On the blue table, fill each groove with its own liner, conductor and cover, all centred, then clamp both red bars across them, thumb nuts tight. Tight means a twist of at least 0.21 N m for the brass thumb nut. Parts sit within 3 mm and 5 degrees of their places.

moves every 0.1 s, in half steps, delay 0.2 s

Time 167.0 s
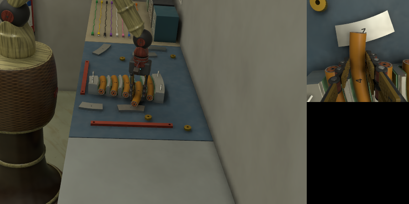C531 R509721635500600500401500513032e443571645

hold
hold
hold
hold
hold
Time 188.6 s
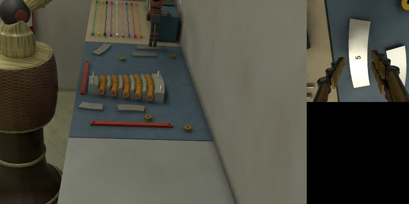C531 R524717793500600500509500400059e449613727

R497512497
hold
hold
hold
hold
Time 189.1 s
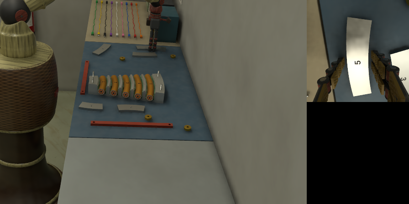C531 R524724793499600500508500400058e450617727

hold
hold
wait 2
R497492497
R497464499
R497432497499502498500
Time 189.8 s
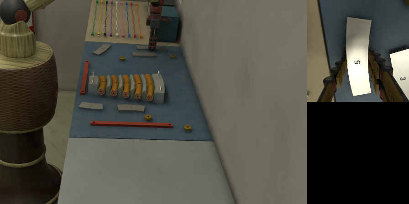C531 R524724793499600500508500400045e450617727

R500392487501510497500
R498374471502520499500
R497388439500530500500
R498416413498534501500
R497452390498536501500
